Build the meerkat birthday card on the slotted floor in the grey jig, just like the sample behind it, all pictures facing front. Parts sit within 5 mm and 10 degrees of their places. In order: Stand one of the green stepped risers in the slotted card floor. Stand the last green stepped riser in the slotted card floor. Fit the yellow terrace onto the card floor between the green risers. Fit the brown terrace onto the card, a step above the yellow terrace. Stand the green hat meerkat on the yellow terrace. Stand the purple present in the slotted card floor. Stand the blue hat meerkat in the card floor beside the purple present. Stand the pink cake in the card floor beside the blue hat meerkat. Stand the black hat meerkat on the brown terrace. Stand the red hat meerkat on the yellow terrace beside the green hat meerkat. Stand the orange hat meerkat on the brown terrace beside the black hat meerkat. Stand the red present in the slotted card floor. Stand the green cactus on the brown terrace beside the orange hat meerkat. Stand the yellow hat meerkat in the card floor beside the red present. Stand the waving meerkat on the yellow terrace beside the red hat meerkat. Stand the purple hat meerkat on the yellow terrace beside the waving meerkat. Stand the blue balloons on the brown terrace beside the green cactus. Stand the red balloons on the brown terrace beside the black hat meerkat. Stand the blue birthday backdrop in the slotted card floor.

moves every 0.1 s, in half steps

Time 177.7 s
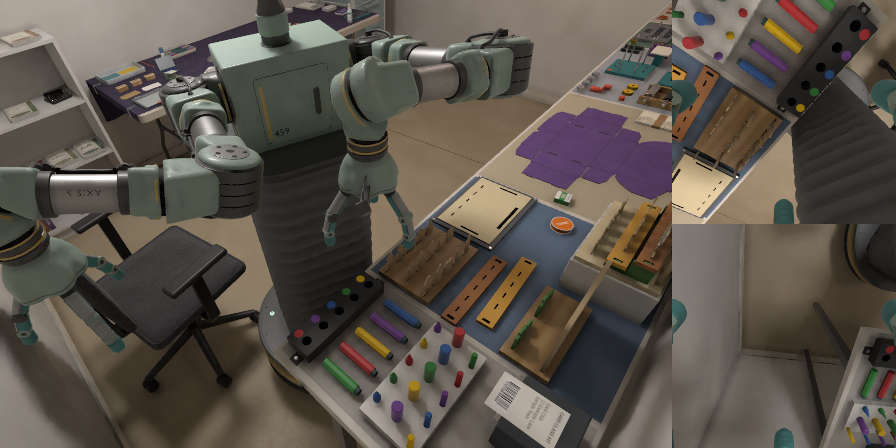C543 R398619334500600500593500538142t500418647i571541647m429541647e457582365 L508617373500600500407500463129t500572647i562464647m438464647e564569413

L517482505500508500500t500491500i491506500m509506500
L524490504500510500500t500494500i490506500m509506500
L532498501500512502500t500495500i490505500m510505500
L540508501500512502500t500495500i490505500m510505500
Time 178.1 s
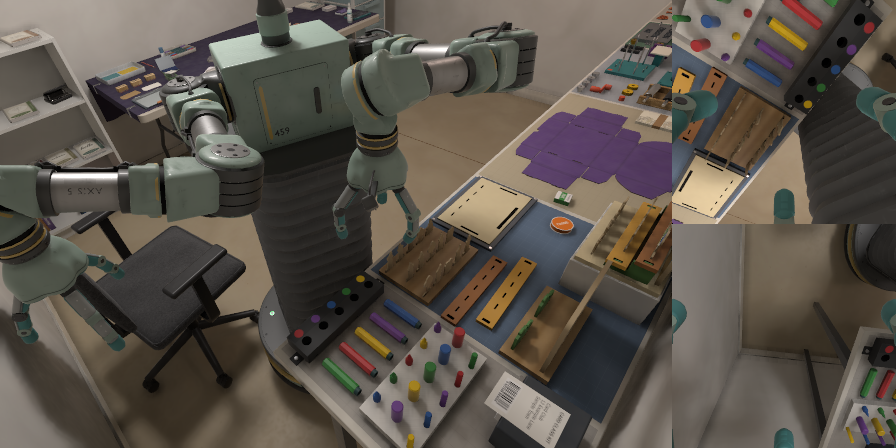C543 R398619335500600500593500538142t500418647i571541647m429541647e457581365 L512616373500600500405500469105t500564647i551470647m449470647e566567415

L546514502500514502500t500493500i490506500m510505500
L552522503500518500500t500492500i490506500m510506500
L556528504498520500500t500492500i490506500m510506500
L560532502498522500500t500492500i490506500m510506500
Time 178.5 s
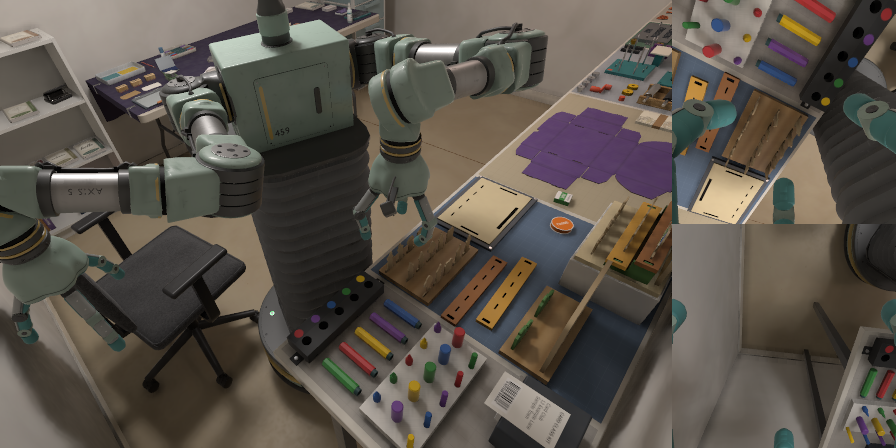C543 R398619335500600500593500538142t500418647i571541647m429541647e457581365 L520620373499600500402499479080t500554647i539477647m461477647e572569418

L562536503500522500500t500491500i490506500m510506500
L564536503500522502500t500492500i489506500m511506500
L564536503500522502500t500489500i489506500m511507500
L563536501500522502500t500488500i490506500m510506500
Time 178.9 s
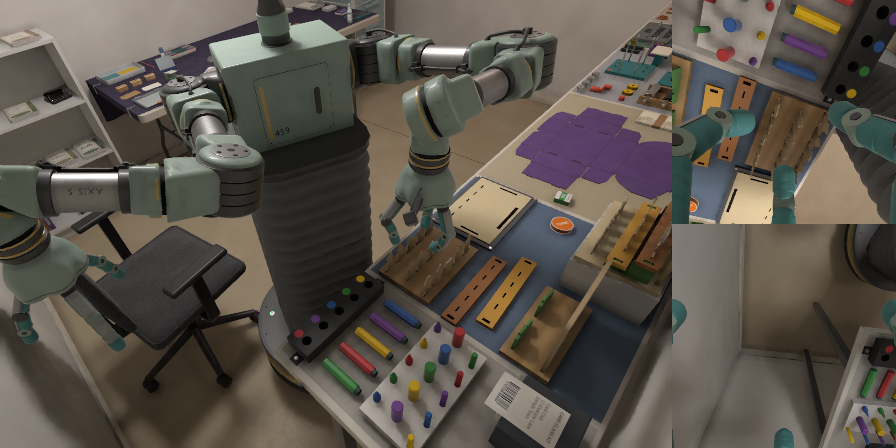C543 R398619335500600500593500538142t500418647i571541647m429541647e457581365 L531626373498600500400498491053t500542647i526485647m473485647e579572423

L563536501500522500500t500487500i495503500m505503500
L563538501500522500500t500487499i497502499m503502499
L562538503500522500500t500496499i495503498m506503498
L562536503500524500500t500489496i483510493m517510493
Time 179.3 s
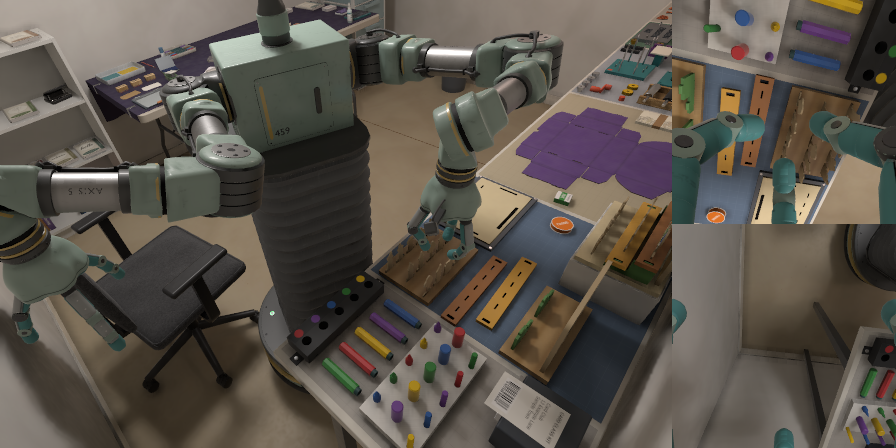C543 R398619335500600500593500538142t500418647i571541647m429541647e457581365 L541633372498600501400498504034t500530646i520488646m480489646e584576428

L562536503500524500500t500497500i499500500m501500500
L563536501498522502500t500490497i492505496m508505496
L562536503500522502500t500500502i509495503m492495503
L562536503500522502500
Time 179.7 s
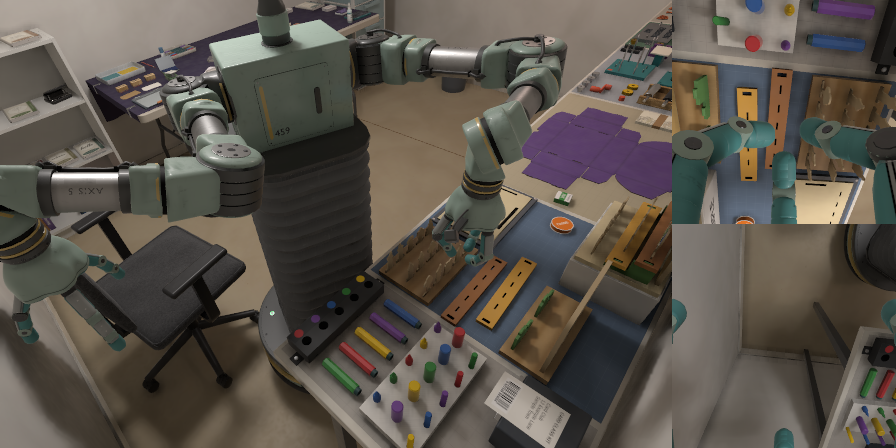C543 R398619335500600500593500538142t500418647i571541647m429541647e457581365 L552639372497600501402497517024t500523645i516490645m484491644e589579432

L561536500500522500500
L561536500500522500500i503498501
L561536500500522500500
L562536503500524500500
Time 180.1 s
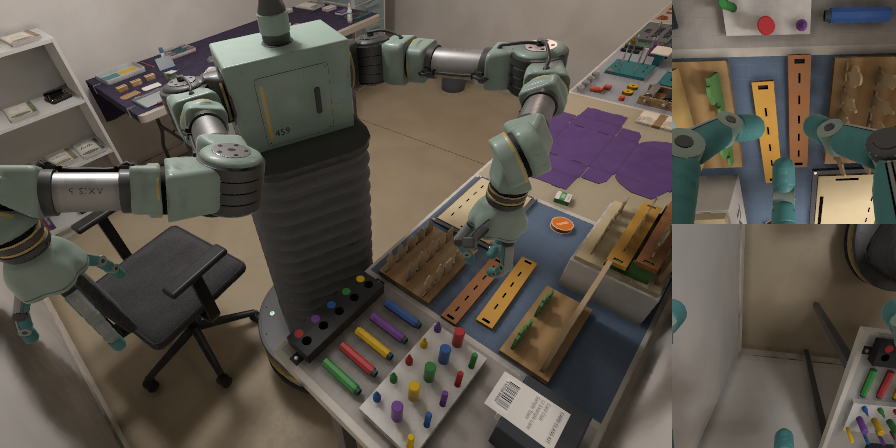C543 R398619335500600500593500538142t500418647i571541647m429541647e457581365 L562645372497600501405497530033t500525647i521488646m479488646e591582436

L562536503500522500500
L563536501500522500500
L561536500500522500500
L563538501500522500500
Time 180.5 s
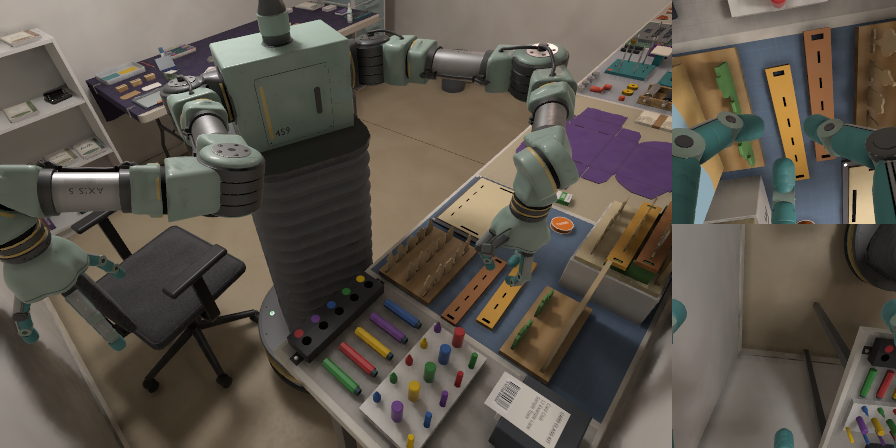C543 R398619335500600500593500538142t500418647i571541647m429541647e457581365 L573652372497600502409496542033t500525647i521487646m479488646e593584438

L560536502500524500500
L560536502500522500500
L560536502500522500500
L561536500500522502500
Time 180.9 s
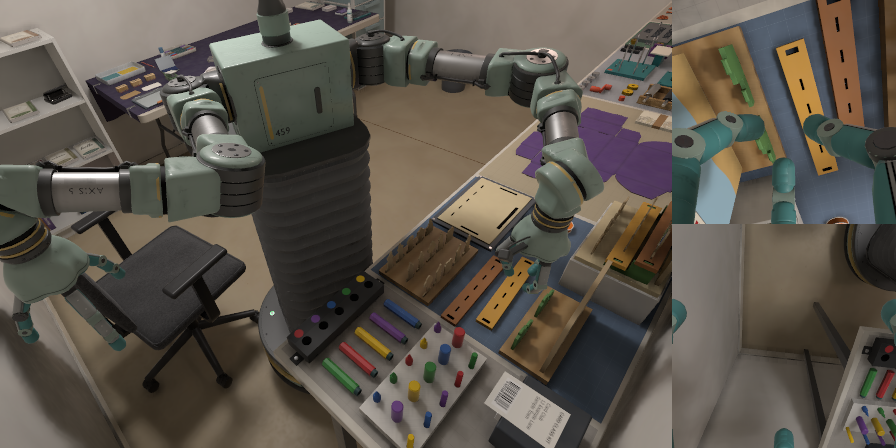C543 R398619335500600500593500538142t500418647i571541647m429541647e457581365 L583659371497600503415496553033t500525647i521487646m479488646e594587439

L561536500500522502500
L559536502500522500500
L554538503500522500500
L548538502500520500500
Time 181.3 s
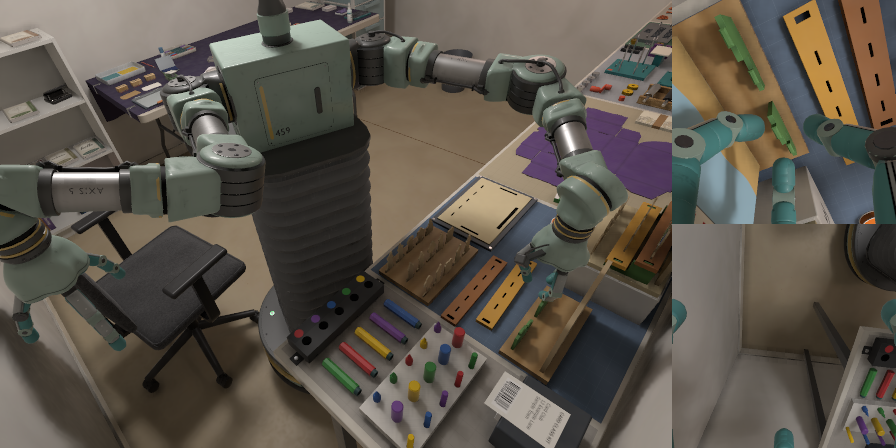C543 R398619335500600500593500538142t500418647i571541647m429541647e457581365 L593665371496600504423495563033t500525647i521487646m479488646e594591439

L542536501500518500500
L532534501500516500500
L520530501
L510528502500508500500
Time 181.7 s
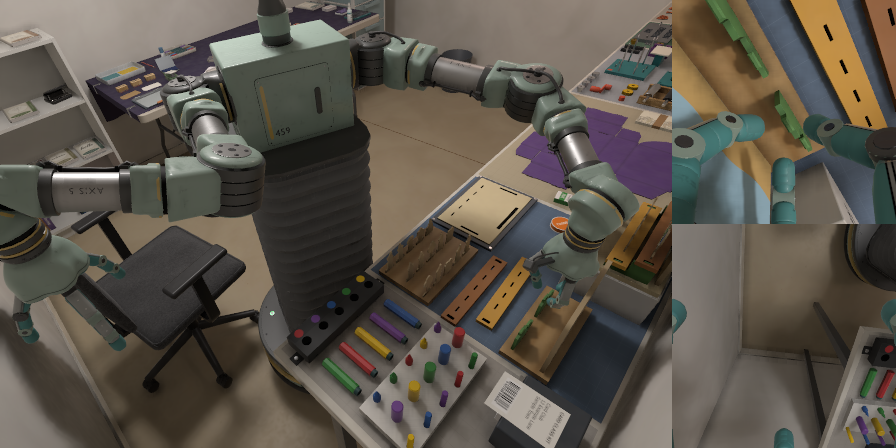C543 R398619335500600500593500538142t500418647i571541647m429541647e457581365 L599671371496600504428494570033t500525647i521487646m479488646e593594438

L506524503
L502514502498504498500
L500506502
hold
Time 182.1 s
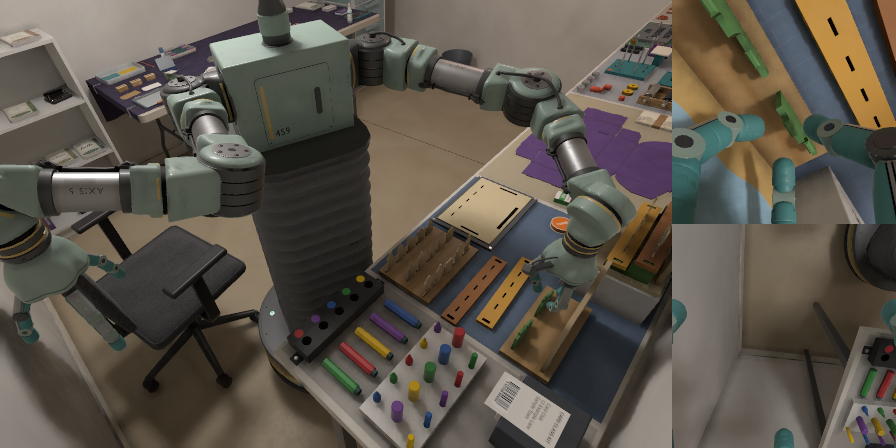C543 R398619335500600500593500538142t500418647i571541647m429541647e457581365 L599674371497600504430495571033t500525647i521487646m479488646e593596437

L498498502500500500500
hold
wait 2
L497496504
L497498504t500496500i497502500m503502500
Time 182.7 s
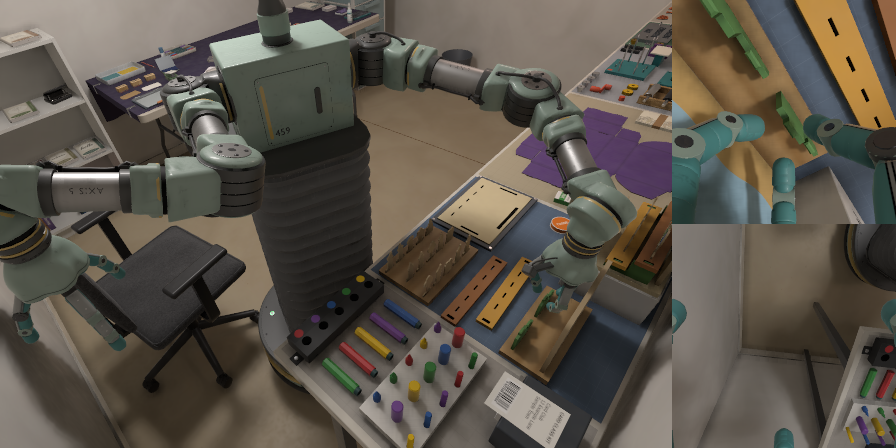C543 R398619335500600500593500538142t500418647i571541647m429541647e457581365 L599674371496600504430495571033t500525647i521488646m479488646e592597437

L497510506t500495500
L497526506t500495500i496502500m504502500
L497540506t500495500i496502500m504502500
L497542504t500495500i496502500m504502500
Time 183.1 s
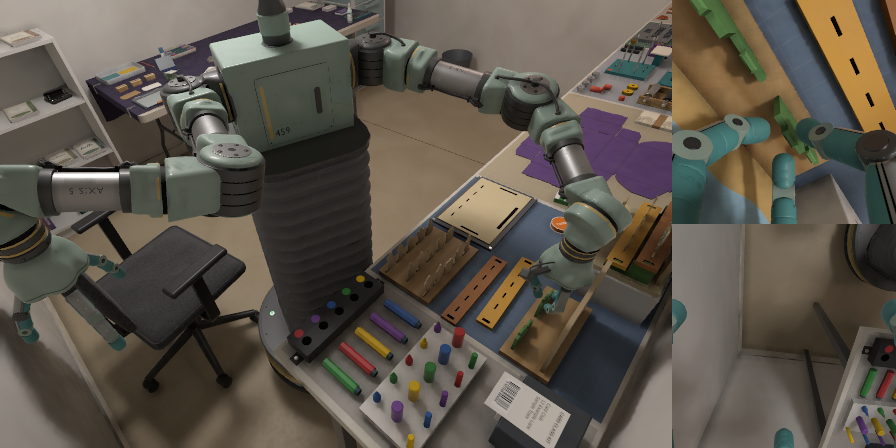C543 R398619335500600500593500538142t500418647i571541647m429541647e457581365 L599679371496600504430495571022t500518647i517490646m484490646e592599437

L497530504t500495500i496502500m504503500
Lt500495500i496502500m504503500
L497502504t500495500i496503500m504503500
Lt500495500i496503500m504502500
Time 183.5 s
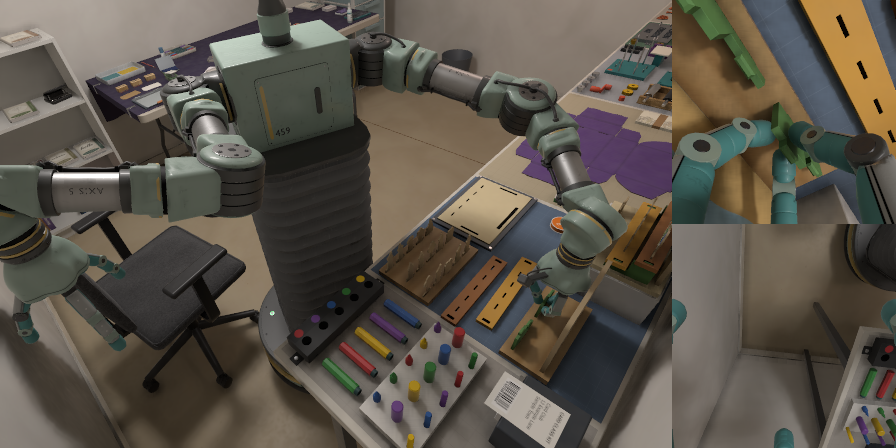C543 R398619335500600500593500538142t500418647i571541647m429541647e457581365 L599682372496600504430495571012t500512647i513492647m488493647e592601437

L495498505t500500499i496503500m500500499
L495500505i495503500m499500500
Lt500500499i495504499
L497498504t500495498i496503497m504503498
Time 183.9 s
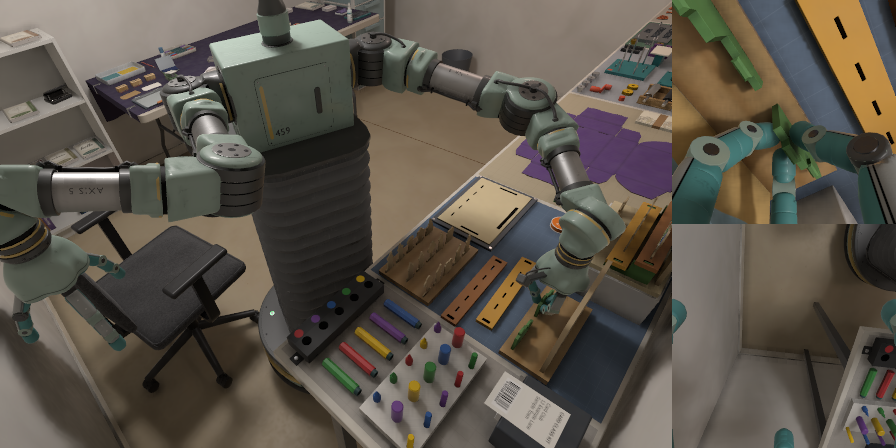C543 R398619335500600500593500538142t500418647i571541647m429541647e457581365 L599682372496600504430495571010t500513647i509494647m487493647e592601437

L497486504t500489495i490507493m512507493
L497470504500498500500t500484492i484511488m518510489
L499444508500490500500t500484491i483512487m517511488
L501428518500478500500m514510490e516470523
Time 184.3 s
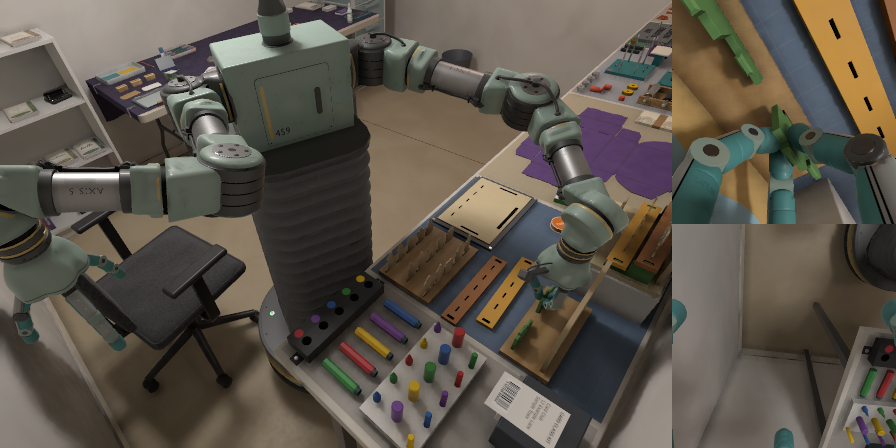C543 R398619335500600500593500538142t500418647i571541647m429541647e457581365 L599677372496600504428495569002t500511646i506494645m494494644e593599438

L506420538500470500500
L510424561500464500500
L516438584500458500500
L519452603500454500500
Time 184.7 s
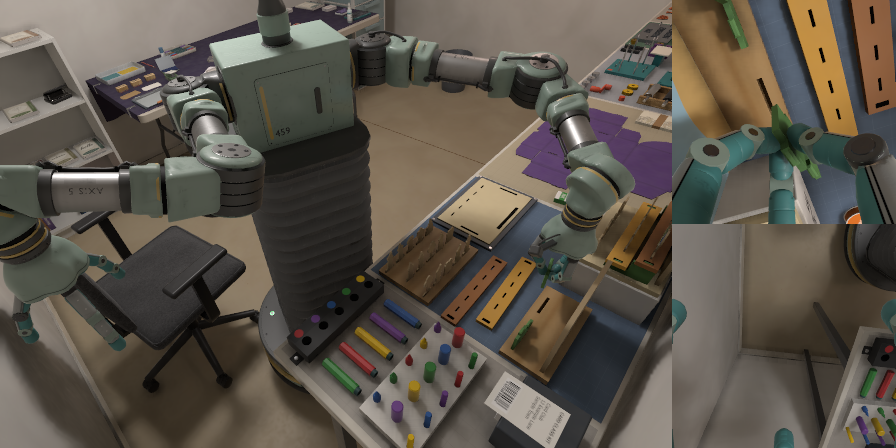C543 R398619335500600500593500538142t500418647i571541647m429541647e457581365 L601666382496600503415495553002t500511646i506494645m494494644e599593448

L521470615500454500500
L522482621500454500500
L521490623500454500500
L521494623502452502500
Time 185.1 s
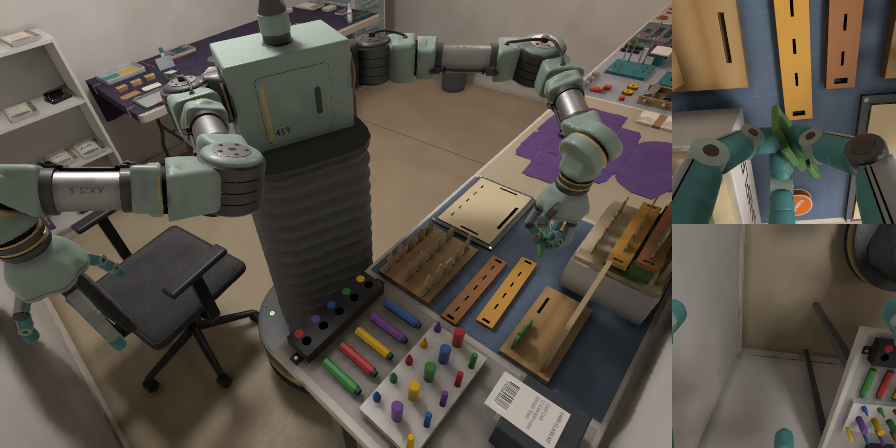C543 R398619335500600500593500538142t500418647i571541647m429541647e457581365 L605663402495600501404495528002t500511646i506494645m494494644e606591468

L521496623502452500500
L521498623502452500500
L521498623500452500500
L521496623500452500500
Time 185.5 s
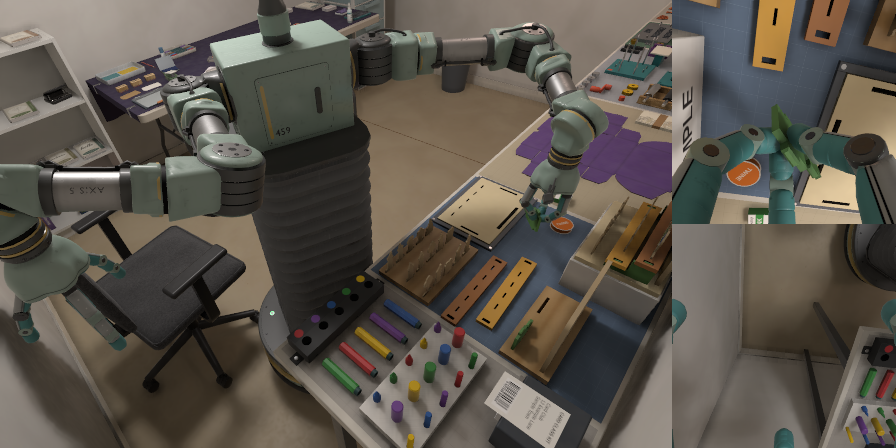C543 R398619335500600500593500538142t500418647i571541647m429541647e457582365 L609663422495600500400495501002t500511646i506494645m494494644e608592489

L521496623500454500500
L521496623500454500500
L521498623500454500500
L521498623500452500500
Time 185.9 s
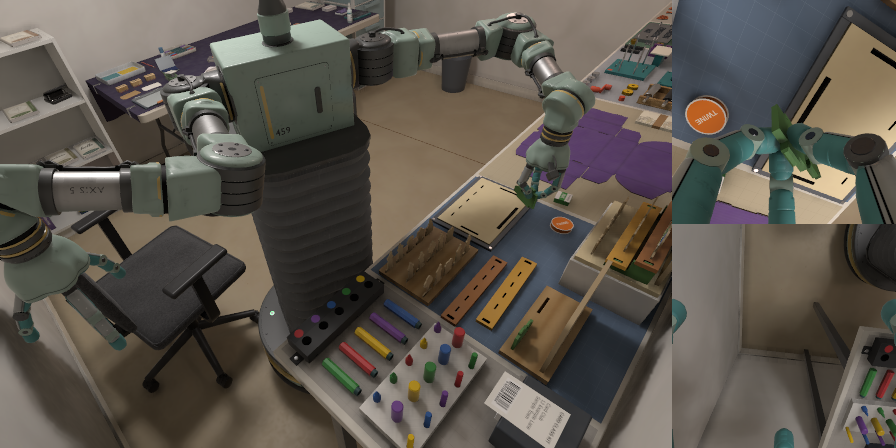C543 R398619335500600500593500538142t500418647i571541647m429541647e457582365 L613663442495600498403495474002t500511646i506494645m494494644e606592510

L522500621502452500500
L522504621502452500500
L521516617502454500500
L520530611500456500500
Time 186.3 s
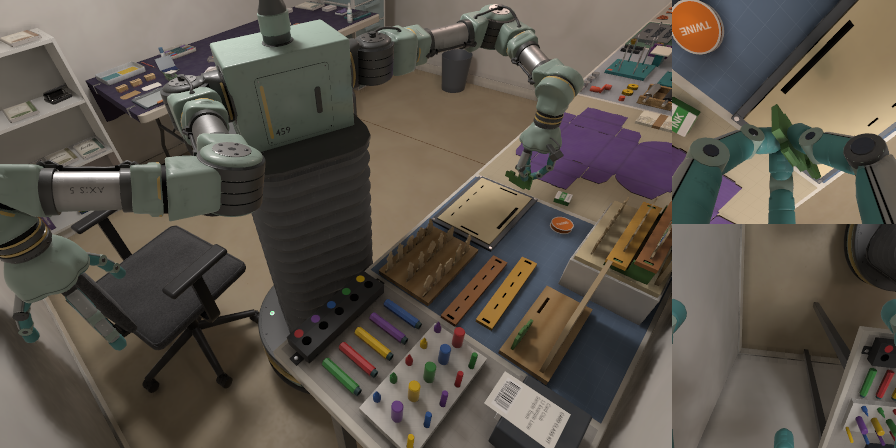C543 R398619335500600500593500538142t500418647i571541647m429541647e456582365 L617665462495600498414495449002t500511646i506494645m494494644e600591527

Re502504500 L515546592500458500500e468506559
L513558569500462500500
L507564542500470500500
L502560523500480500500
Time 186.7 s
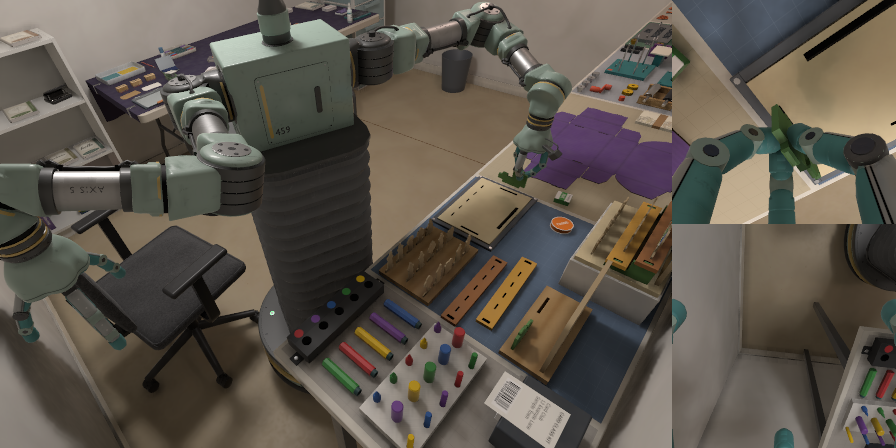C543 R398619335500600500593500538142t500418647i571541647m429541647e456582365 L620675473496600497426494433002t500511646i506494645m494494644e595592535

L498540510500488500500
hold
hold
hold
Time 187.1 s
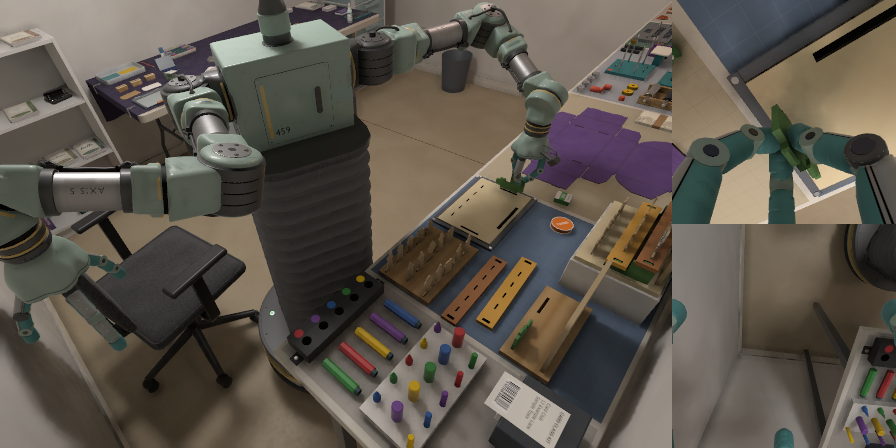C543 R398619335500600500593500538142t500418647i571541647m429541647e456582365 L620679473496600496429494430002t500511646i506494645m494494644e596592535

hold
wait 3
L496494499
hold
L496494501
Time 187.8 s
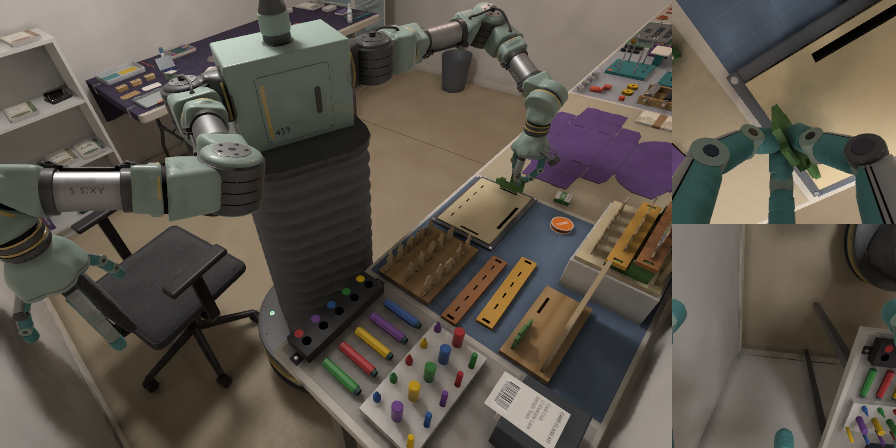C543 R398619335500600500593500538142t500418647i571541647m429541647e456582365 L620679473496600496429494430002t500511646i506494645m494494644e596592535

hold
hold
L500498502
L504502503500500502500
L506504503499498504500
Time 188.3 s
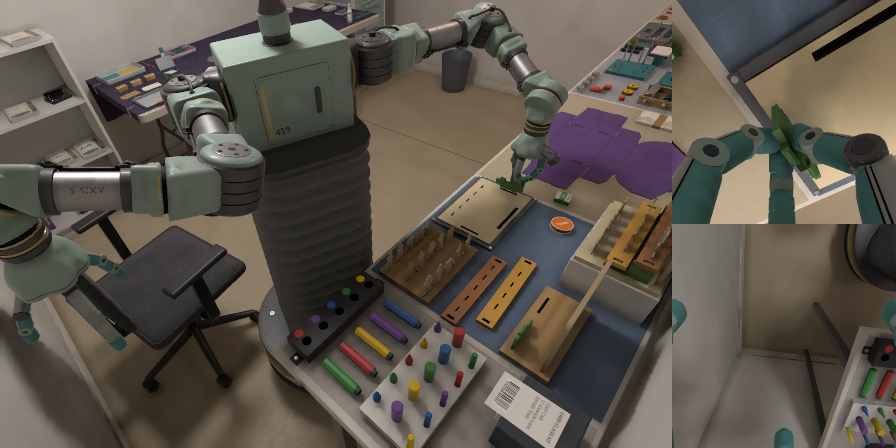C543 R398619335500600500593500538142t500418647i571541647m429541647e456582365 L620679473496600496429494430002t500511646i506494645m494494644e595592535

L504504503
L502504502
L498502502
L496502501
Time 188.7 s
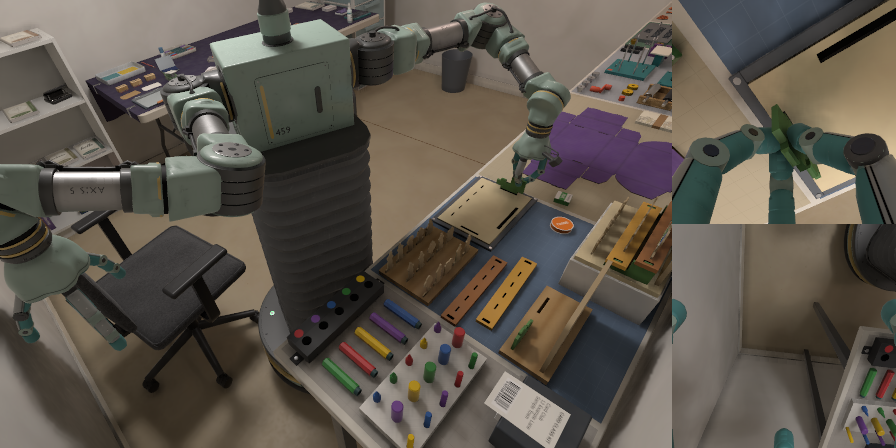C543 R398619335500600500593500538142t500418647i571541647m429541647e456582365 L621680474494600496430493429002t500511646i506494645m494494644e596592534

L496502501
L498506502
L498508502
L498510502
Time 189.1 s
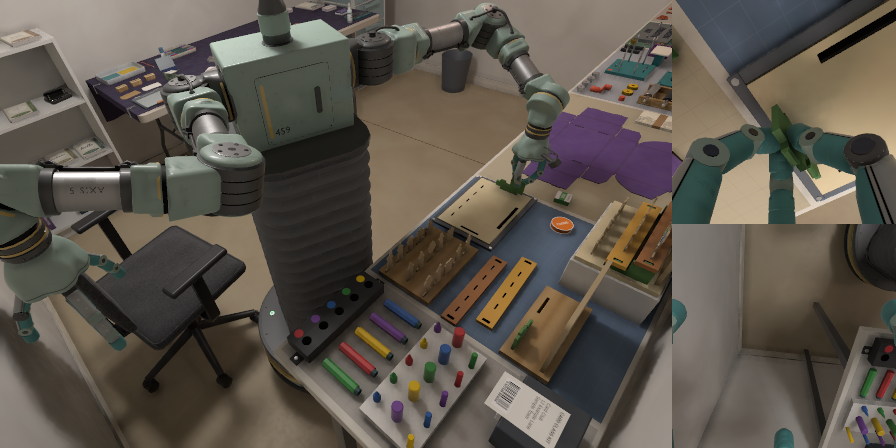C543 R398619335500600500593500538142t500418647i571541647m429541647e456582365 L621681474494600496430493429002t500511646i506494645m494494644e596592534

L498510502
L498506502
L498502502
hold
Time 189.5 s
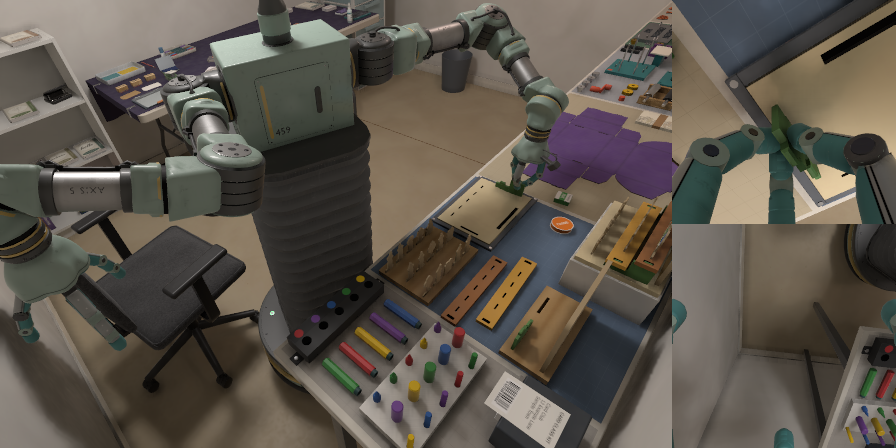C543 R398619335500600500593500538142t500418647i571541647m429541647e456582365 L621683474494600496430493429002t500511646i506494645m494494644e597592533

hold
hold
Lt500487493i487510490m511509492
Lt500498497i498504496m501503497
Lt500510500i511496501m489496502
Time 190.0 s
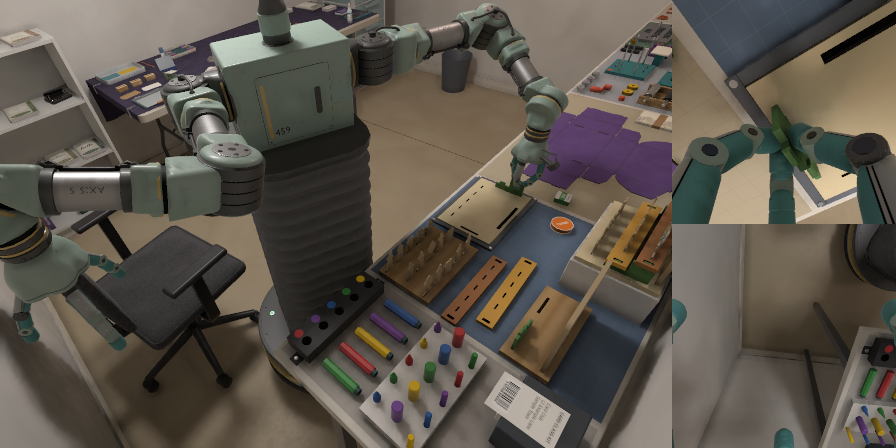C543 R398619335500600500593500538142t500418647i571541647m429541647e456582365 L620683474494600496430493429004t500513645i507494644m493494643e597592533

Lt500513501i516493502m485493503
Lt500513502i517492503m484492504
Lt500506501i509496502m492496502
Li503499500
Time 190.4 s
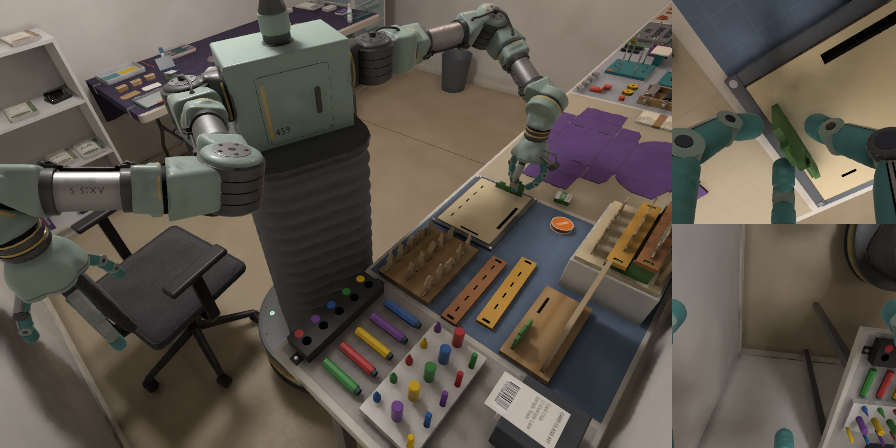C543 R398619335500600500593500538142t500418647i571541647m429541647e456582365 L621683474494600496430493429035t500526647i522488646m478487647e597592533

hold
Li499500500
L500496502
L499496504
L501494504
L499486504
L500472502
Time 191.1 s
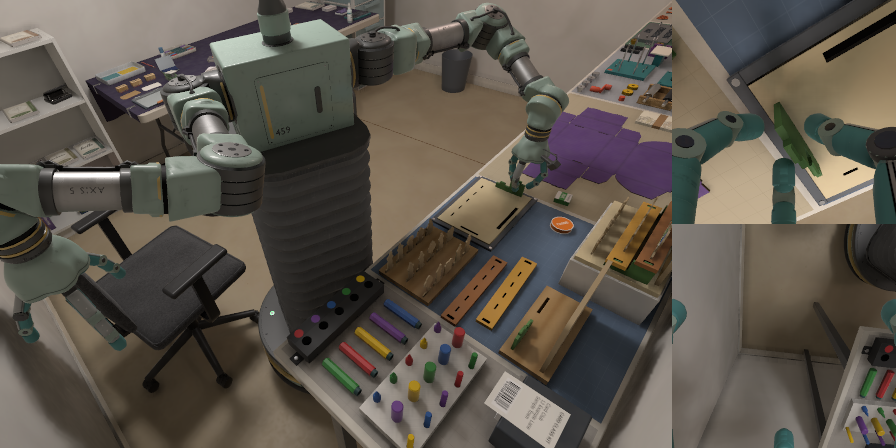C543 R398619335500600500593500538142t500418647i571541647m429541647e456582365 L621683474494600496430493429034t500526647i522487647m478487647e596592533

L498450500500504500500
L496426497500508500500
L493414485500516500500e495498507
L485414467500524498500
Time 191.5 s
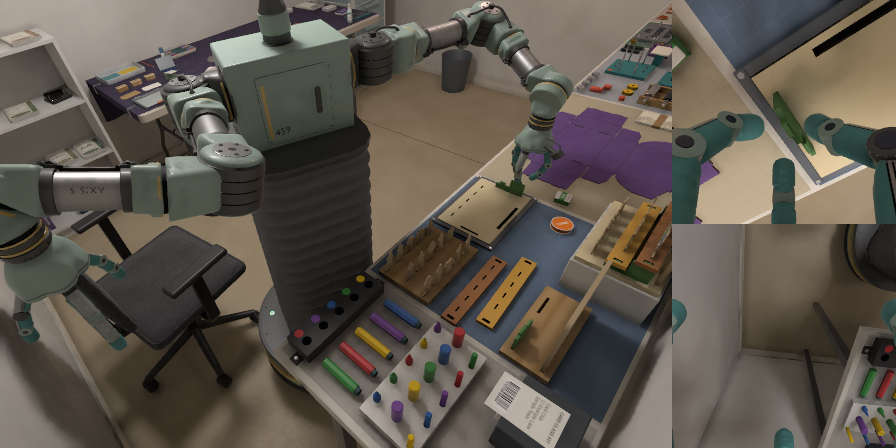C543 R398619335500600500593500538142t500418647i571541647m429541647e456582365 L621673474494600496427493432034t500526647i522487647m478487647e595591536

L478426439500530498500
L469440409500536500500
L461456386500542500500
L455470373500544500500
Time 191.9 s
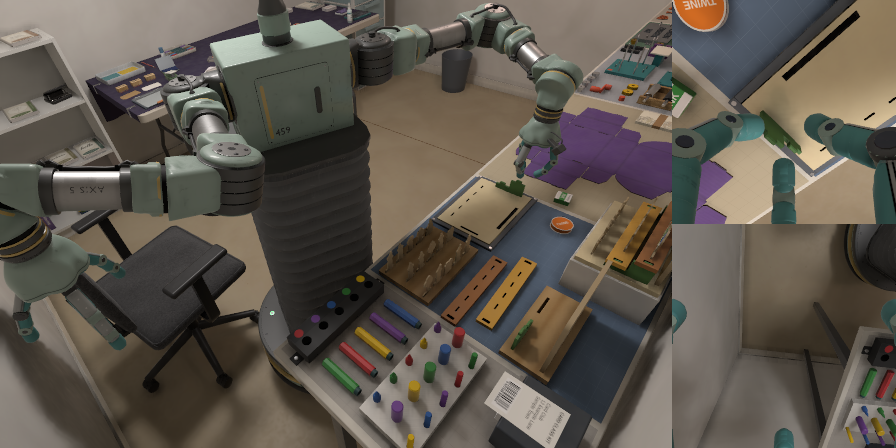C543 R398619335500600500593500538142t500418647i571541647m429541647e456582365 L617663461494600497415493447034t500526647i522487647m478487647e599591529

L454482368500546500500
L452488366500546500500
L452492366500546500500
L452492366498546498500e530500361
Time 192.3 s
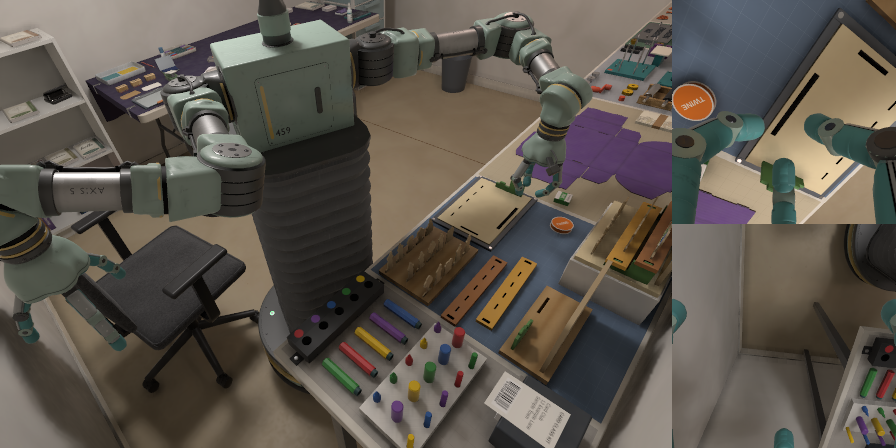C543 R398619335500600500593500538142t500418647i571541647m429541647e457582365 L609661439493600500404493471034t500526647i522487647m478487647e606592509

L452492366498546498500e520496359
L452492366498546498500
L452492366498546500500
L452492366498546500500
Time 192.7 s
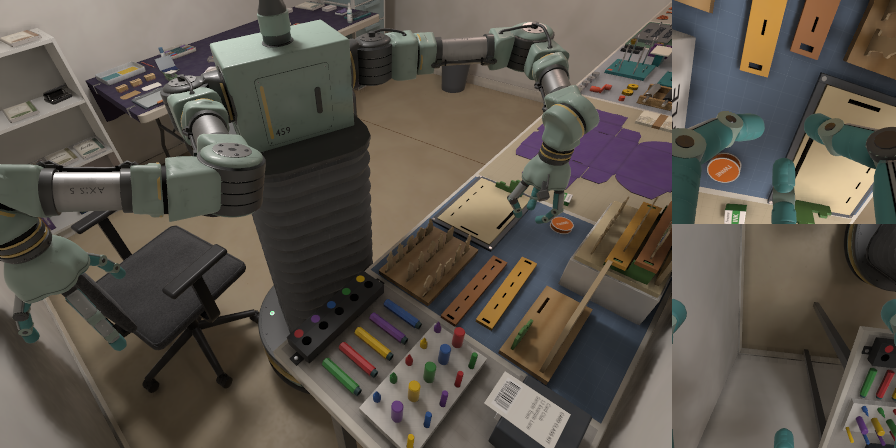C543 R398619335500600500593500538142t500418647i571541647m429541647e457582365 L602660416494600501400494497034t500526647i522487647m478487647e608591486

L452492366498546500500
L452492366498544500500
L452492366498544500500
L452492366498546500500
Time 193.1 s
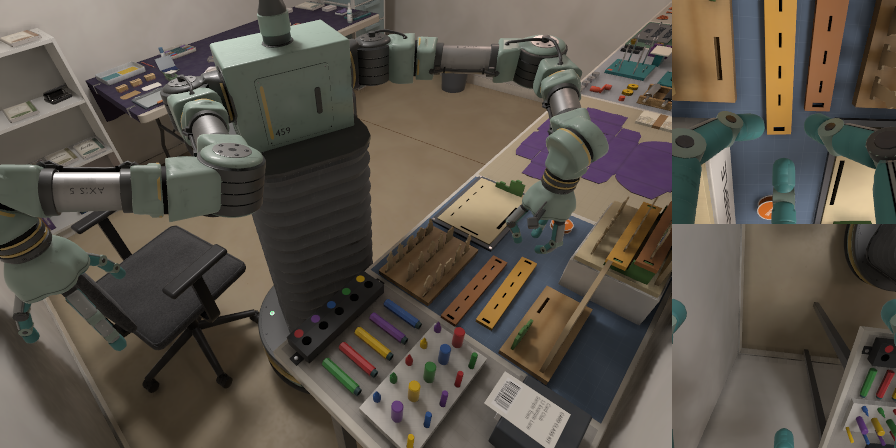C543 R398619335500600500593500538142t500418647i571541647m429541647e457582365 L594659394494600502403494523034t500526647i522487647m478487647e605591463

L452494366498546500500
L452496366498546498500
L454504368498544498500
L455514375498544498500
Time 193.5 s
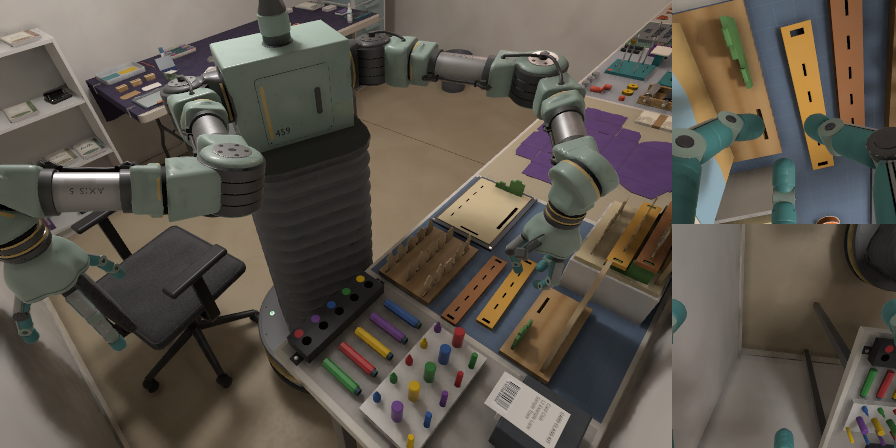C543 R398619335500600500593500538142t500418647i571541647m429541647e457582365 L587659371495600503412494548034t500526647i522487647m478487647e595590440

L460532390498542500500
L468548413498538500500
L477562443498530500500
L487566469498522500500
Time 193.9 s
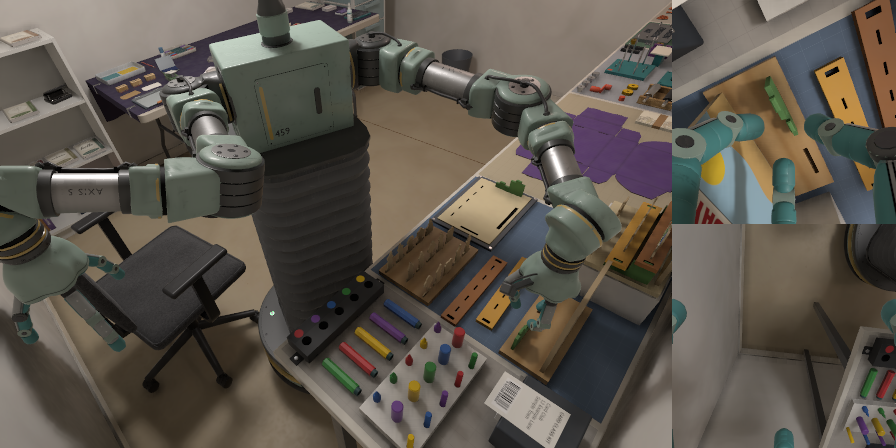C543 R398619335500600500593500538142t500418647i571541647m429541647e457581365 L581666355496600504425494566034t500525647i522487647m478487647e581594423

L494554489498516500500
L498532500
hold
hold
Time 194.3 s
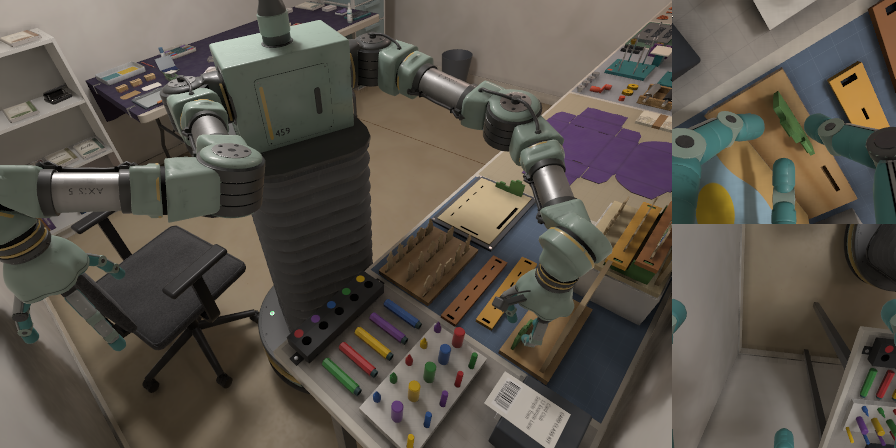C543 R398619335500600500593500538142t500418647i571541647m429541647e457581365 L580673353496600504430494571034t500525647i522487647m478487647e578599421

hold
hold
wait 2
L499498506
hold
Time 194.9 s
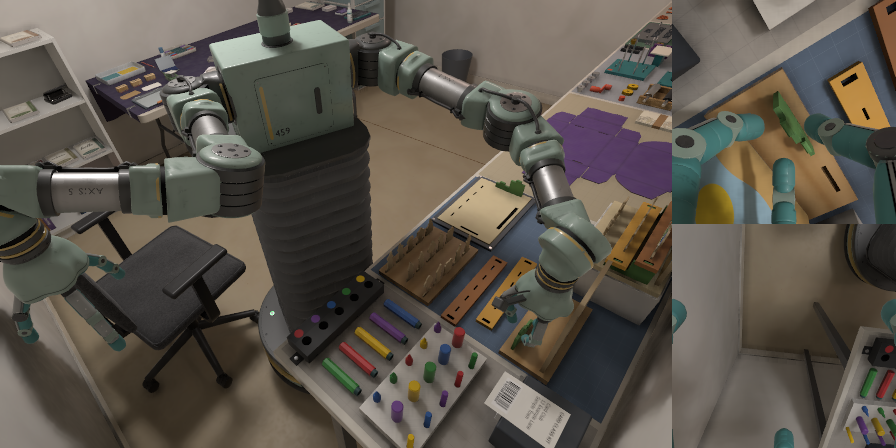C543 R398619335500600500593500538142t500418647i571541647m429541647e457581365 L580674353496600504430495571034t500525647i522487647m478487647e578599421

hold
hold
hold
L499514504t500494500i495503500m505503500
L499532504
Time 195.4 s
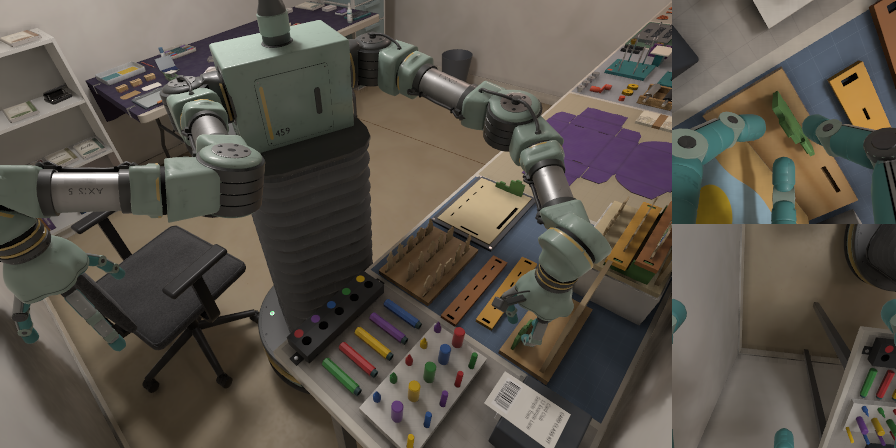C543 R398619335500600500593500538142t500418647i571541647m429541647e457581365 L581675353496600504430495571029t500522647i519489647m480488647e578599421

L499544504t500494500i495503500m505503500
L499542504t500494500i495503500m505503500
L499528504t500494500i495503500m505503500
L497514506t500494500i495503500m505503500
